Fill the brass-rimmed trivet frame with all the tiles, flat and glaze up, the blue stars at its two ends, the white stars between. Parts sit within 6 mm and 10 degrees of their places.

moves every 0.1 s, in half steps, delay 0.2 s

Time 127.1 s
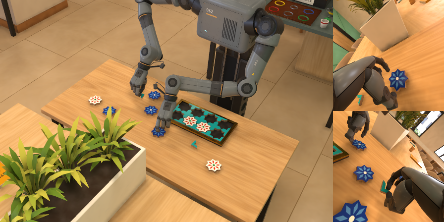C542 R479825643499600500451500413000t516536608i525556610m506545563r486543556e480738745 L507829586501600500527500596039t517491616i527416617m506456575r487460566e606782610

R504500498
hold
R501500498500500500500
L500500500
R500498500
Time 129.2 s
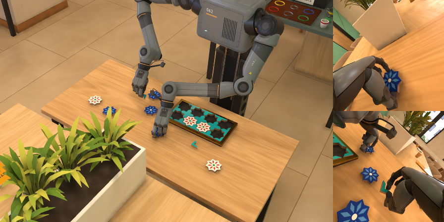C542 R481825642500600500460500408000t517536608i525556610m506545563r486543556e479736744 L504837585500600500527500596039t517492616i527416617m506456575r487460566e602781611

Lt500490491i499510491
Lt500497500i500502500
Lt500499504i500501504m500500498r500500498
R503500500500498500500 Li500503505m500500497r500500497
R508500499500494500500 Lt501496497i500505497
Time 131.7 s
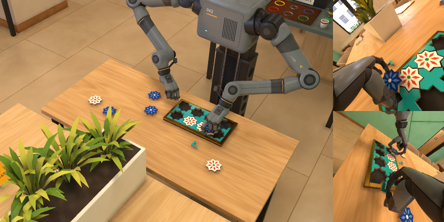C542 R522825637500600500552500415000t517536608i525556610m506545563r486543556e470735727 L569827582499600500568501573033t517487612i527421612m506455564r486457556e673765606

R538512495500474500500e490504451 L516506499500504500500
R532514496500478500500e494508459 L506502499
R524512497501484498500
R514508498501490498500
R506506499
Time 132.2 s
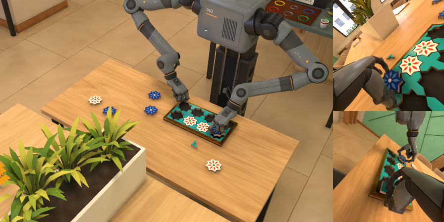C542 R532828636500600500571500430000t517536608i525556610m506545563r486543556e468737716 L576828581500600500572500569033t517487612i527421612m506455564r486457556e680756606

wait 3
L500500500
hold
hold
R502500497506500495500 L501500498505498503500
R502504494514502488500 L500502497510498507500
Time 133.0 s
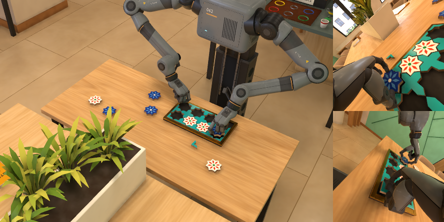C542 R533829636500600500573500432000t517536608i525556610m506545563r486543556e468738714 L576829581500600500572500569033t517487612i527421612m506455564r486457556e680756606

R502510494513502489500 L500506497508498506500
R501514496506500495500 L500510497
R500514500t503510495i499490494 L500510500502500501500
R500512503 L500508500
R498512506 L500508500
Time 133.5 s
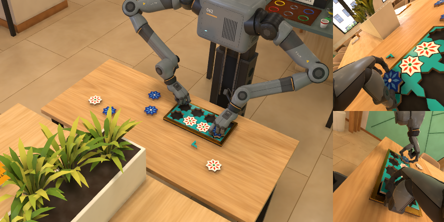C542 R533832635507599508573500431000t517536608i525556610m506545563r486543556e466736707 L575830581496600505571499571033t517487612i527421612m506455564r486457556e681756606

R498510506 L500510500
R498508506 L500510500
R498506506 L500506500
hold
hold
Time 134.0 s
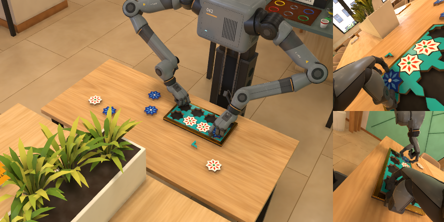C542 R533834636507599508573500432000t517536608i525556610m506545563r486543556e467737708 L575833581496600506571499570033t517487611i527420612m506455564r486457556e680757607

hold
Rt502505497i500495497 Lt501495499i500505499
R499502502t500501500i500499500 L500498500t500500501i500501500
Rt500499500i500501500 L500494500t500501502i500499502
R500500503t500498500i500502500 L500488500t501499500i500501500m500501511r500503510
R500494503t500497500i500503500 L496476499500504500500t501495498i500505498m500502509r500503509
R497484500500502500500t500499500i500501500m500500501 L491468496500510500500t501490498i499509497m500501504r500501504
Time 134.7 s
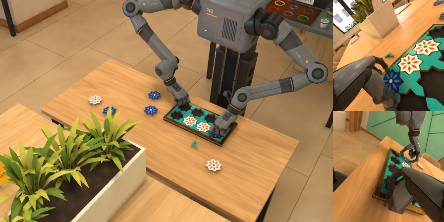C542 R533834636507599508573500431000t517536608i525556610m506545563r486543556e467737708 L575832581496600506571499570034t517488613i527420613m506455564r486457557e680757607

R485472497500508500500t500495500i500505500m500499505r500499504 L483470493498520499500t500498496i500502497m500500503r500500503
R469464495500516500500t500490500i501510500m500498507r500499505 L475478490498530499500t500495497i500504498
R443466491499530502500t500486501i501515500m500499508r500499505 L472488488498534499500t500495497i500507498
R418476488499544502500t500484503i502517501m500500506r500499505 L469494488498536499500t500491499i499512499
R402486487499552502500t500484509i501514507m500501504r500499505 L469498488498536499500t500491500i500505500
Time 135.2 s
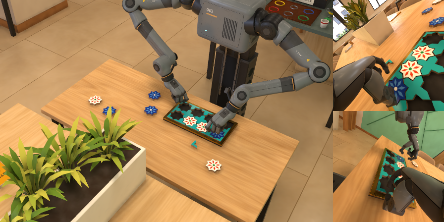C542 R528827635507599507566501425010t517527608i526565610m506543569r487542560e466733712 L571825579498600505583499556022t517480608i526427610m506457574r487460566e679752600

R394496486498556503500t500489506m500501503r500499504 L470498486498536499500i500505500
R394500486497558505500i500506506 L469498488499536502500t500502499i500502499
R393500485497558505500t500497501m500500501 L470500486499538502500t500505500i500502500
R393500485499558504500i500502501 L470500486498538499500t499500500i500501500
R394500484499558504500i500501500r500500501 L469498485498536499500t500497500
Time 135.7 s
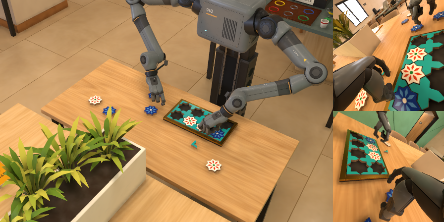C542 R501825631507600502520500402037t517509615i527583617m506544575r487541566e469731727 L563825576499600504597500525009t518472607i525437608m506456575r487460566e671746588

R394500484499558504500 L468498487497536500500t500496500
R394502484499558504500 L469500488497536500500t501498499i500503499
R394500484501558506500 L471500489499536502500t501496498i500506498m500500497r500500497
R394500484501558506500e501528481 L470502486500536500500t500501500i500501500m500500501r500500501
R395508482501558506500 L470512486498538499500t499500501i500497501m500500501r500500501
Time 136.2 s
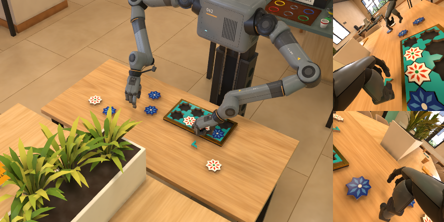C542 R471825627504600499466501406039t517508616i527585618m506544575r487541567e473737732 L554825572501600502599500489006t518470607i525439608m506456575r487460566e659739576

R398514482502556504500 L470524486497536500500
R413518485502548504500 L475528490499532502500
R430516487500540503500 L480528493499526502500
R455514490500526503500 L486522495500516500500
R478510497502514501500 L494516498500508500500
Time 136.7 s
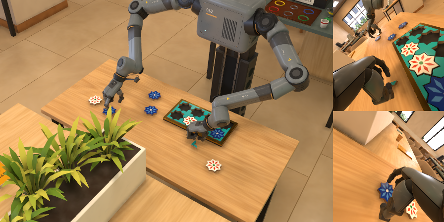C542 R444828622501600499425500434039t517508616i527585618m506544575r487541567e473747725 L546830569500600500591500458007t517470608i525438609m506456575r487460567e645738570

R492506497 L498508499
hold
L502500501
hold
hold
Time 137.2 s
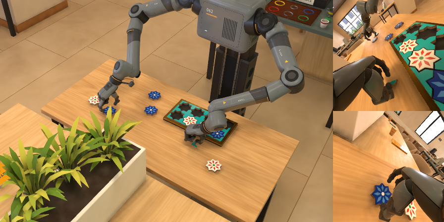C542 R439830621500600500419500441039t517508616i527585618m506544575r487541567e474751720 L545833568500600500588501453007t517470608i525438609m506456575r487460567e641741570

hold
R499508502 L500508500
R499516502 L502514501e494500498
R500520500 L502516501
R500518500 L498512499
R500516500 L500512500
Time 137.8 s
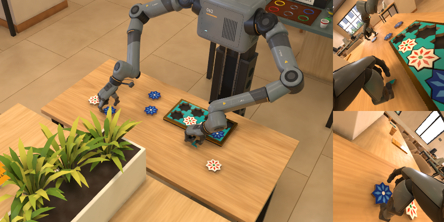C542 R439832622500600500419500441039t517508616i527585618m506544575r487541567e474751720 L545835569500600501588500453007t517470608i525438609m506456575r487460567e640742570

R500514500 L500510500498500499500
R500510500 L500506500
L500502500
R500502500
hold
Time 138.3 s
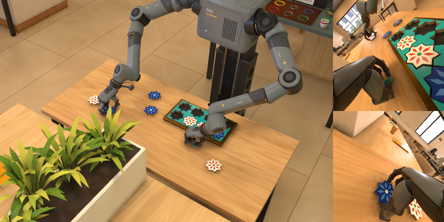C542 R439836621500600500419500441039t517508616i527585618m506544575r487541567e475754719 L545838568500600500588500453007t517470608i525438609m506456575r487460567e639743570

hold
hold
Rt500506493i500494493 Lt500494500i499505500
Rt500510491i499489491
Rt500503501i500498501r500500499 Li499505500
Rt500501505i500499505m500500498r500500498 Lt500497500i499505500
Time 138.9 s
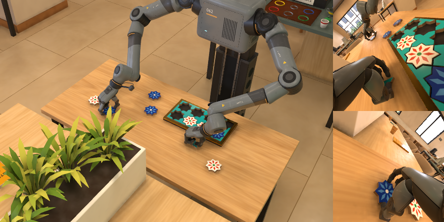C542 R439836621500600500419500441034t517511613i527581614m506544575r487541567e475754719 L545838568500600500588500453003t517467608i525440609m506456575r487460567e639743570

Rt501501505i500497505m500500497r500500497 Lt501501499i500501499
Rt501504497i500494496m500500497r500500497 L500502500t501498497i500504497m500500498r500500498
Rm500500497r500500497 Lt502494496i500506496m500500497r500500497
Lt501492496i499507496
Ri500497499m500500498 Lt501492497i499508497m500500497r500500497
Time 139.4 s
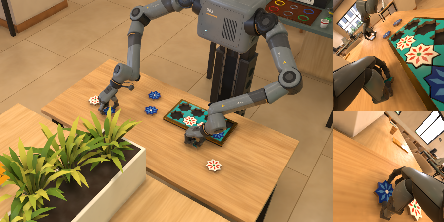C542 R439836621500600500419500441032t517513614i527579615m506544572r487541564e475754719 L545838568500600500588500453000t517465607i525444608m506456574r487460566e639743570

R502500501t501504499i500496499 L500498500i499508496m500500497r500500497
R500496500 L500496500t501491497m500500497r500500497
R500490500t501505499i500495499m500500498r500501498 L500492500i499509495m500500497r500500497
R504478501500498500500 L502476501500496500500
R514460500500494500500t500507499i499494499m500500498r500501498 L507452505500488500500t502491496m500500497r500499497
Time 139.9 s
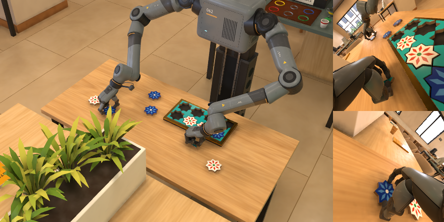C542 R439836621500600500419500441032t517513612i527580613m506544570r487541562e475754719 L545838568500600500588500453000t517464607i525444609m506456569r487460561e639743570

R533452501500486500500e488464521 L514444508500474500500
R557458503500478500500t500508499i499492498m500500498r500500498e491464526 L524454515500460500500m500500497r500499498
R571472504500472500500e496472527 L531470519502450501500
R577488506500468500500t501509499i499490498m500501498r500501498 L531486522500442503500
R580498505500466500500t502510499m500501498 L531496522500440503500m500499498r500499499
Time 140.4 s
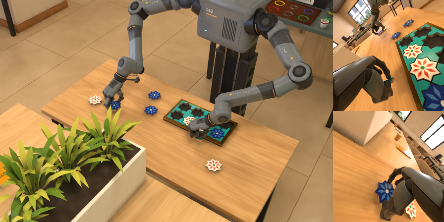C542 R448826622500600500427500431032t516513611i527580613m506544567r487542559e473747724 L549826570501600500597499475000t516465608i525445609m506456565r487458558e648736570

R581500503500466500500 L531500522502440501500
R580500505501468498500 L532502520500438500500
R580500505501468498500 L533502519500438500500
R580500505500466500500 L533502519500438500500
R581502506500466500500 L533502519500438500500
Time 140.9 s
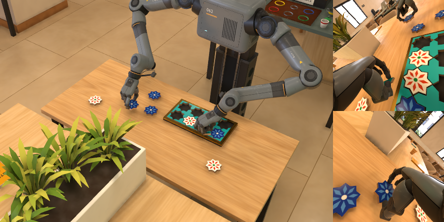C542 R470825623500600500452500412032t517513612i527580613m506545564r486543558e474744729 L558825576500600500595500532000t516465608i525445609m506455563r486457557e665747584

R580500505501468498500 L531502519498438499500
R580500505501468498500e496496495 L531502519498438499500
R578500504500466500500e496498492 L532502520500440500500
R580500505500466500500e499502492 L533504519500440500500
R583500505500468497500e500506490 L533504519500438500500
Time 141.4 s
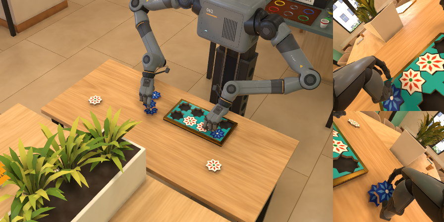C542 R493825625499600500482500402032t517513612i527580613m506545564r486543558e474744730 L566825581500600500561500579000t516465608i525445609m506455563r486457557e671761599

R581500503500468497500 L532502520501438498500
R580500505500466500500 L531504522501440498500
R580500505500466500500 L531504522500440497500
R581502503501468498500 L532504520501440498500e473540549
R581506503501468498500 L532502520501440498500e470536545
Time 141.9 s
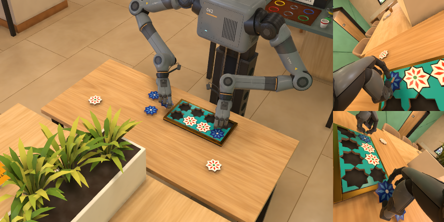C542 R515825627499600500514500401032t517513612i527580613m506545564r486543558e474746727 L575825587499600500508500600000t516465608i525445609m506455563r486457557e669773614

R574510503500470500500 L532502520501438498500e467534550
R563510505500474500500 L532502520501438498500e466530552
R544508504501482498500 L531504522501440498500e461530568
R525506503501490498500 L529502521501440498500e451532597
R512504501500494500500 L531506522501440498500e444526610
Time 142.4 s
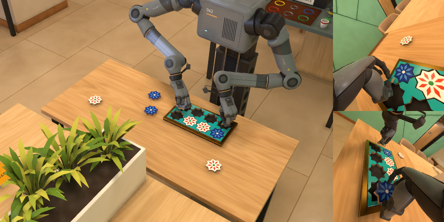C542 R535827628499600500541500409032t517513612i527580613m506545564r486543558e474751720 L584825592499600499452500588000t516465608i525445609m506455563r486457557e662782628

R504502501 L531514522501440498500e436514611
L528520520501444498500e435504599
L526520516500454500500e445498574
L517518510500468500500e463498545
L511514505500480500500
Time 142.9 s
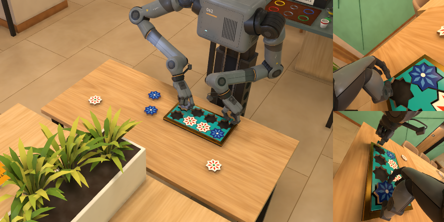C542 R537828628500600500544500410032t517513612i527580613m506545564r486543558e474753718 L593828597500600500413500549000t516465608i525445609m506455563r486457557e646787656

L505508503500490500500
hold
hold
hold
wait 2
R499500502502500494500 L497506498502500501500
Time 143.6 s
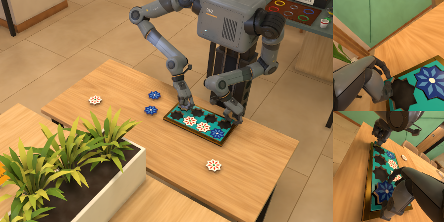C542 R537828628500600500544500410032t517513612i527580613m506545564r486543558e474753718 L595830598500600500407500537000t516465608i525445609m506455563r486457557e641787663

R497502505504500488500 L495510497503500502500
R496504502503502490500 L497512498
R497504500 L500514500
R500504500 L503514502
R502506501 L504512501
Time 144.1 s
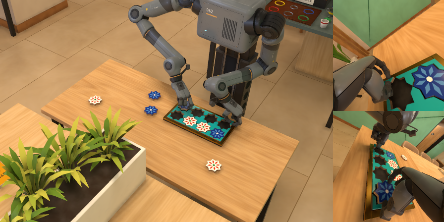C542 R537829628506600502543499410032t517513612i527580613m506545564r486543558e473751718 L594832598499600501407498537000t516465608i525445609m506455563r486457557e641787662

R502510501 L504508501
R500512500 L504504501
R500508500
R500506500
hold
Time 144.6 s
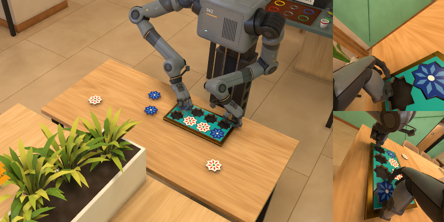C542 R537831629506600502543499410032t517513612i527580613m506545564r486543558e474752718 L595835598499600501407498537000t516464608i525445609m506455563r486457557e641787663

hold
hold
Rt501505499i499495499r500500499 Lt501495498i499505497
R502496501t500499500i500499500r500500499 L500500500t500501500i500501500
R502492501t500499502i500501502r500500501 L500498500i500499500
R500488500t500500501i500500501r500500501 L500496500t500502500i500498500
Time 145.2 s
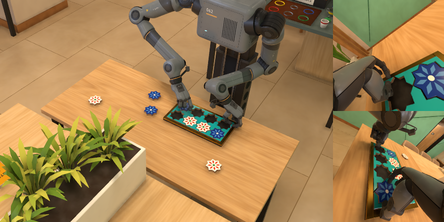C542 R537832629506600502543499410032t517513612i527580613m506545564r486543557e474753718 L595835598499600501407498537000t516465608i525445609m506455563r486457557e641787663

R491482499500504500500t500497504i500503504m500499502r500499502 L500492500t500503500i500497500
R484476498500508500500i500504503m500499505r500499504 L498484499i500497500m500501505r500501504
R470478498500516500500t500497502m500499507r500498506 L494472488500506500500t501507500i501492500m500502507r500501505
R455484498500522503500t500498501m500500507r500499506 L488462472500516500500t501511501i501488500m500501509r500501505
R447490495500526503500m500500505r500499505 L478466448500532500500t501515500i502484500r500501505
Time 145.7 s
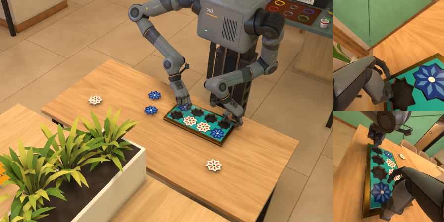C542 R534827628506600501539499408037t516510616i527583617m506544568r487542560e473750719 L595832598499600501407498538003t516468608i525441609m506456565r487458558e641787663

R443496494499528502500m500500503 L467474425498548499500t500514504i501483504m500499505r500501505e513514426
R443500494500530503500t501499500m500500502 L462484409498556499500t500513507i501488507r500501504e517510414
R443500494499530504500 L459494405500558500500t500509507e516504416
R443500494499530504500 L459498405500560500500i500495505e516498418
R442500496500530503500 L459498405497560500500t500503502i500497502e518494422
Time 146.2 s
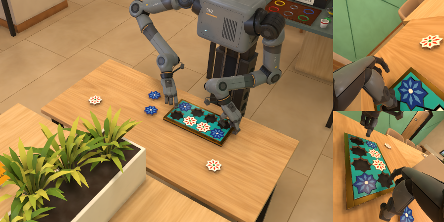C542 R519825627504600500514500401038t517508616i527584618m506544574r487540566e474748726 L587825579500600502429499570033t517487613i527419615m506456574r487460566e643790647

R442498496500530503500 L459500405497560500500e518488422
R443500497500530503500 L459502402499560502500e517484424
R445508495500528503500 L459508402499560502500e514480424
R445514495500528503500 L461516406499558502500
R450516494500526503500 L466518417498552503500
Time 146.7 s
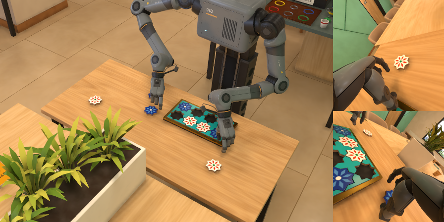C542 R503825625502600500485500401039t517508616i527584618m506544575r487540566e476748730 L575825553501600501478499598039t517492616i527416618m506456575r487460566e646788625

R462516498500520503500 L473518434498542503500
R477514498500512503500e501506498 L483516458499526502500
R488510499499506502500 L491514479499514502500
R496504499
R499502502
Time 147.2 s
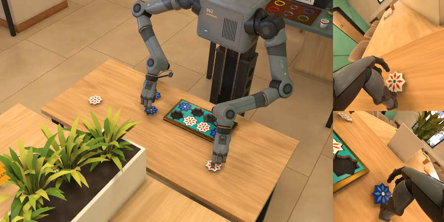C542 R493829624500600500467500406039t517508616i527584618m506544575r487540566e477751730 L568830535501600500516500599039t517492616i527416618m506456575r487460566e647783610

R500500500500500500500
L500500500
hold
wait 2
R502506501 L498510499
R503514500 L500520497
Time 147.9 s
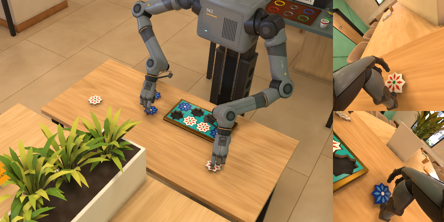C542 R492830624500600500467500406039t517508616i527584618m506544575r487540566e477751730 L568831534500600500518500598039t517492616i527416618m506456575r487460566e647782609

R501518498 L500522497
R498518499 L500518497
R499516502 L498516499
R502514501 L500514500
R500510500 L500508500
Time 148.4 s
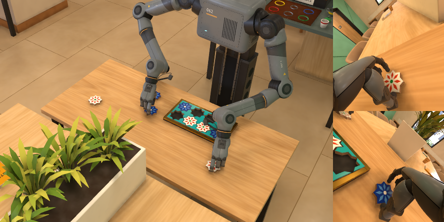C542 R492833624500600500467500406039t517508616i527584618m506544575r487540566e478754729 L568835534500600500518500598039t517492616i527416618m506456575r487460566e646783610

R500506500 L500506500
hold
hold
hold
Rt500506493i500495493 Lt500494493i500506493
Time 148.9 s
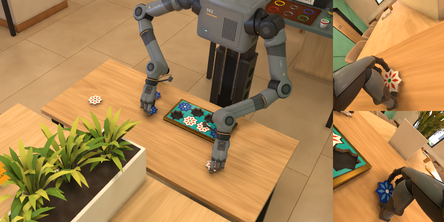C542 R492836624500600500467500406039t517508616i527584618m506544575r487540566e479755729 L568837534500600500518500598040t517492616i527416618m506456575r487460566e646783610

Rt500510491i499490491 Lt500490491i499510491
Rt500503500i500498500 Lt500497500i500502500
Rt500501504i500499504m500500498r500500498 Lt501496504i500505504m500500497r500500498
Ri500497505m500500497r500500497 Lt501493504i499510503r500500497
Rt501504497i500494497 Lt501490501m500500497
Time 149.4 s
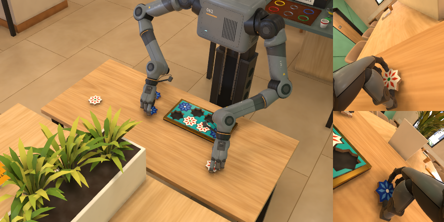C542 R492836624500600500467500406032t517513611i527581612m506544575r487540566e479755729 L567837534500600500518500598033t517487611i527419612m506456575r487460566e646783610

Rm500500497r500500497 Lt501491498i499509498m500500497r500500497
R500504500 L502504501t501495498i500504499m500500497r500500497
R500498500i500497498m500500498r500501499 L502500501t501497498i500502499m500500497
R500492500t501505499i500496499r500501499 L502496501r500499498
R504478498i500495499m500500498 L501480508503502500500r500499500
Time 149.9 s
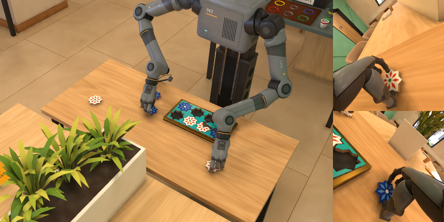C542 R492836624500600500467500406032t517513611i527580613m506544571r487540562e479755729 L567836534500600499518501598033t517488615i527420615m506456570r487460562e646783610

R511460495t501506500i500494499r500500499 L502458521501504498500e520494499
R526454491 L502448546500510500500i500504499m500500501e533492509
R544460487t501507499i500492498m500500498r500500498 L503456576500518500500t501496500i500505499
R556474483t501508499r500501498 L502470597500524500500t501495500i500506499m500500499r500500499
R560488481 L503486607500526500500t501494499
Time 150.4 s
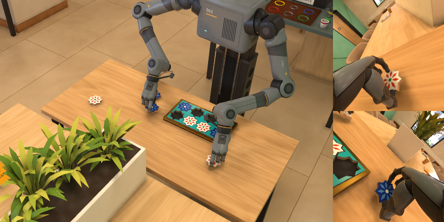C542 R495828623500600500467500406032t517513611i527580613m506544568r487541561e478753729 L568829539500600500522500598033t517487614i527420615m506456568r487459561e650782611

R561496480t501510498i499490497m500501498r500501498e510534468 L505498611501528498500t500493499i499507498m500500498r500499498
R562500478 L505502611501528498500m500500498
R562502478500498500500 L502502612502528501500t500492499i499509498r500499498e547482538
R561506480m500500498r500500498 L502500612502528501500t501491499m500499498e545480534
R557508482 L503504613500528500500i499510498r500500498e539480535
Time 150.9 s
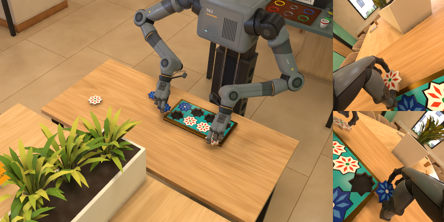C542 R511825618500600500467500406032t517513611i527580612m506545566r487542558e481761722 L569825568500600500545500589032t517487613i527420615m506456567r487458559e663780623

R548510485 L505510611500526500500
R535508488 L502512602503524500500
R519506494 L500514586503522500500
R510504497 L500512562500516500500t502491499i499510497m500500499r500499499
L502510536500508500500
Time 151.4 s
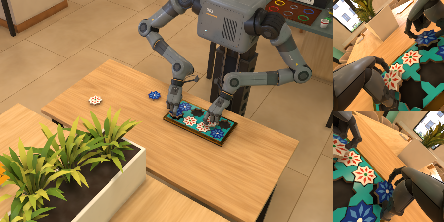C542 R525827613500600500467500405032t517513611i527580612m506545564r486542556e487770714 L569826598500600500566500575032t516486613i527420615m506455565r487458557e674775633

L500506517502504501500
hold
L500500500
hold
hold
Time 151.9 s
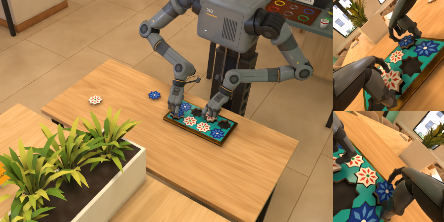C542 R526828613500600500467500405032t517513611i527580612m506545564r486542556e487771714 L569829608500600500572500570032t517486613i527420615m506455564r486457556e676774636

hold
R499500502499502494500 L504500501495502511500
R498502503499504492500 L509502501489506519500
R498504503499502494500 L509506504491506516500
R499506502 L505508503496502509500
R498508499498500499500 L502508501
